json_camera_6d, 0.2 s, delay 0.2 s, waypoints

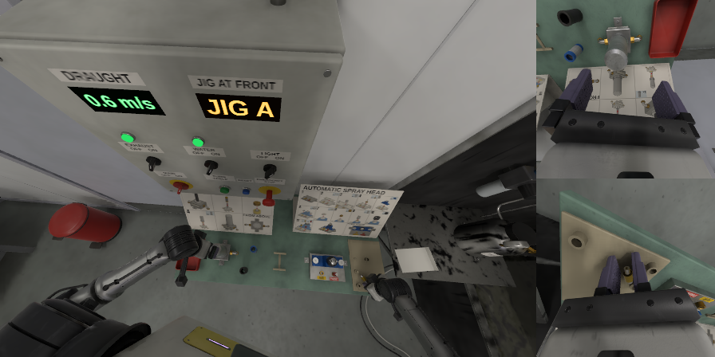R 450 473 792, 0 44 90, -84 48 -24, 20. L -239 252 649, 0 44 90, -95 -28 14, 94. Base. Camera 939, 0 -44 -90
{"right": {"position": [0.450, 0.473, 0.792], "rotation": [0.540, 0.758, -0.365, -0.842, 0.485, -0.239], "gripper": 0.020}, "left": {"position": [-0.239, 0.252, 0.649], "rotation": [-0.317, 0.854, -0.413, -0.948, -0.285, 0.140], "gripper": 0.094}, "base": [0.000, 0.000, 0.000]}

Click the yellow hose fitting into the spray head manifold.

{"right": {"position": [0.451, 0.476, 0.798], "rotation": [0.538, 0.754, -0.377, -0.843, 0.484, -0.235], "gripper": 0.021}, "left": {"position": [-0.239, 0.252, 0.649], "rotation": [-0.319, 0.853, -0.414, -0.948, -0.287, 0.139], "gripper": 0.094}, "base": [0.000, 0.000, 0.000]}
